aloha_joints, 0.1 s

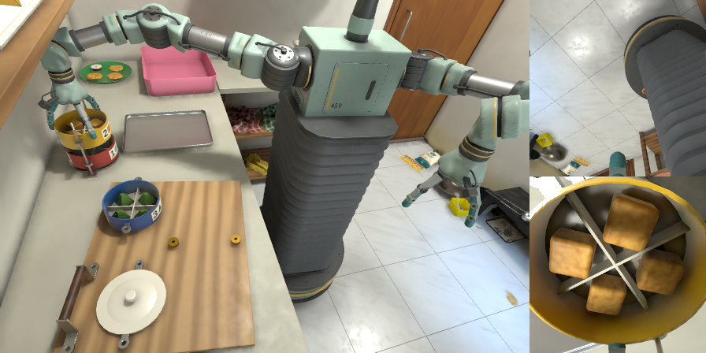R joints 71 119 -100 49 -92 92 -138, -56 -822 145, 0 0 -100, -80 -60 0, 142, tips 0 -82 146, 69 38 146, -72 41 145. L joints 101 32 -89 112 -116 114 -48, 438 113 237, 0 0 -100, 0 -100 0, 142, tips 0 82 147, 71 -41 147, -71 -41 147. Torso joints 364. Base. Camera 824 -444 732, -70 20 -69, 18 98 10
[1.768, 0.557, -1.546, 1.947, -2.025, 1.993, -0.830, 1.00, 0.000, 0.082, 0.147, 0.071, -0.041, 0.147, -0.071, -0.041, 0.147, 1.231, 2.085, -1.739, 0.854, -1.601, 1.602, -2.416, 1.00, 0.000, -0.082, 0.146, 0.069, 0.038, 0.146, -0.072, 0.041, 0.145, 0.364, 0.000, 0.000, 0.000]

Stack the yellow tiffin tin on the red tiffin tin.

[1.766, 0.558, -1.546, 1.949, -2.027, 1.991, -0.830, 1.00, 0.000, 0.082, 0.147, 0.071, -0.041, 0.147, -0.071, -0.041, 0.147, 1.315, 2.077, -1.798, 0.854, -1.632, 1.576, -2.397, 0.92, -0.003, -0.061, 0.150, 0.047, 0.025, 0.151, -0.045, 0.023, 0.152, 0.365, 0.000, 0.000, 0.000]
